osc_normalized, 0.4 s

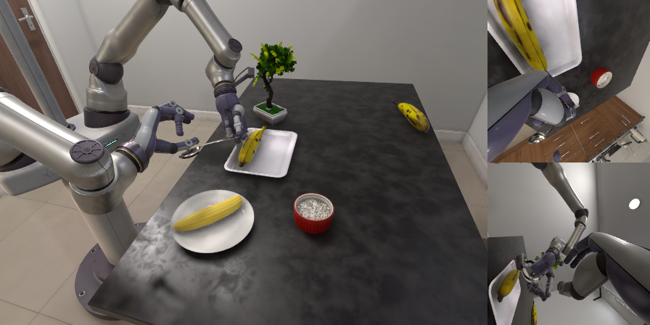R 582 84 201, 25 90 -35, -67 43 61, 41, tips 16 23 136, 25 80 138, 5 80 138, -11 31 88. L 640 197 148, 68 -74 5, -16 -8 98, 0, tips 16 -46 136, 23 -58 138, 5 -58 137, -11 -28 70. Camera 1052 -283 523, -52 61 -59, 79 61 -6

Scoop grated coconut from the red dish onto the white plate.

[0.118, -0.475, 0.242, -0.059, 0.034, -0.237, 0.24, 0.000, 0.000, 0.000, 0.000, 0.000, 0.000, 0.000, 0.000, 0.000, 0.000, 0.000, 0.000, 0.228, 0.059, 0.163, 0.304, -0.134, 0.227, 1.00, 0.000, 0.000, 0.000, 0.000, 0.000, 0.000, 0.000, 0.000, 0.000, 0.000, 0.000, 0.000]
